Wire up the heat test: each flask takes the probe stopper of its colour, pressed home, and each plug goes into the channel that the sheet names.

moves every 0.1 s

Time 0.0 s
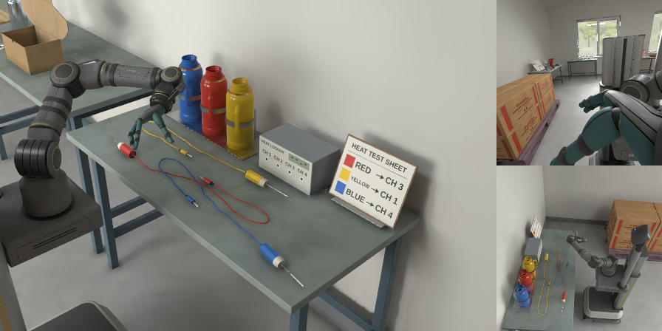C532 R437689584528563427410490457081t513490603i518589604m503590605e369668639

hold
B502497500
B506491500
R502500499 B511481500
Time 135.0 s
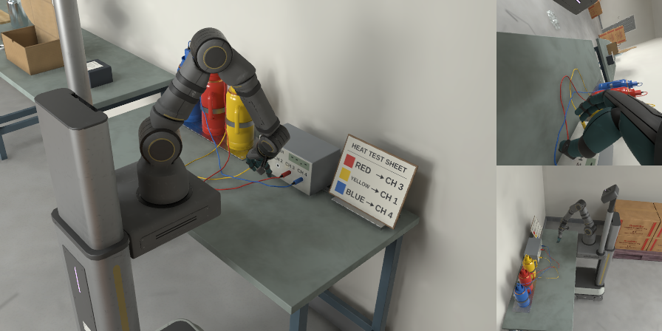C532 R512729611529592527429502571045t513510604i518569605m504568605e479618570

hold
hold
hold
hold
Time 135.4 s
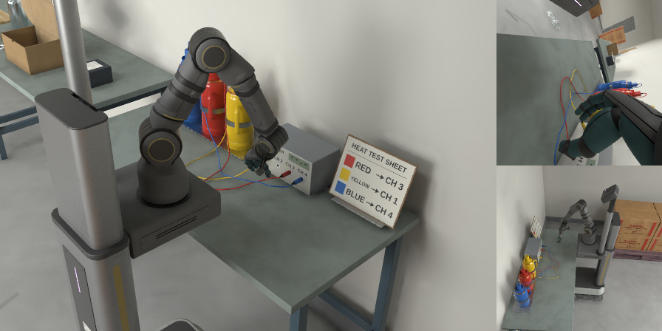C532 R511729611529592527429502570045t513510604i518569605m504568605e478618569

hold
hold
hold
hold
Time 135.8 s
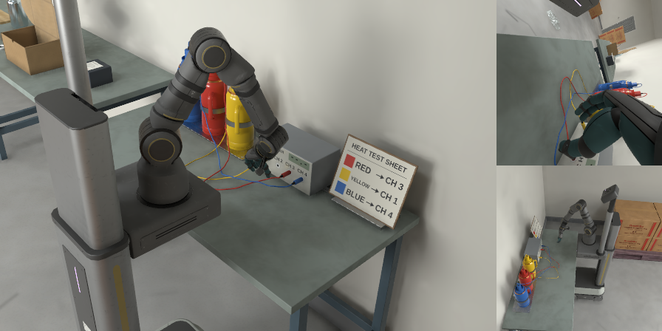C532 R511729611529592527429502570045t513510604i518569605m504568605e478618569

done
